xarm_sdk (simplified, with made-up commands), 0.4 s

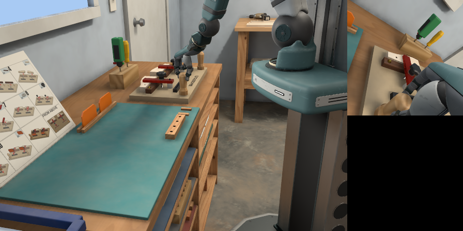R 291 -380 903, 2 -2 -100, 46 -89 3, 16, tips 14 25 125, 15 68 126, 7 45 69. Base. Camera 671 858 1284, -24 -89 -39, -96 27 -3
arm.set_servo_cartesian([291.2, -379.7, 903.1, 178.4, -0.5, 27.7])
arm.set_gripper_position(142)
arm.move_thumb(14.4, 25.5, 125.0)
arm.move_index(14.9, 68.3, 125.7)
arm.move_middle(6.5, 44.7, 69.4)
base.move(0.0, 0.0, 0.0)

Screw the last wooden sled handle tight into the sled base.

arm.set_servo_cartesian([290.9, -379.4, 903.5, 178.4, -0.5, 27.6])
arm.set_gripper_position(210)
arm.move_thumb(6.1, 21.5, 125.0)
arm.move_index(22.5, 72.9, 125.8)
arm.move_middle(6.5, 44.7, 68.7)
base.move(0.1, 0.0, 0.0)
